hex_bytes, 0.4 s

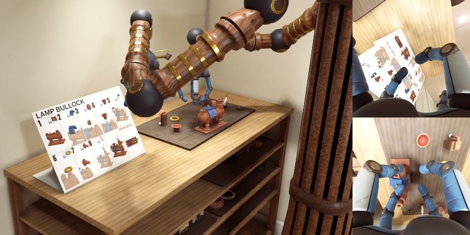R 96 625 1798, 1 100 -1, -5 1 100, 57, tips 0 -39 179, 39 0 179, 0 39 179, -38 0 179. L -118 514 1498, 0 100 0, 95 0 -30, 29, tips 0 24 162, 146 0 157, 0 -24 163, -145 0 159. Base. Camera 1654, 1 37 93, 100 -2 0

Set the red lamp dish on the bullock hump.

B11704AFA7EE7EE814B4E8008008008008008008008008008008008008008057FD800800800D93800800800800800800800800800800800800800800800
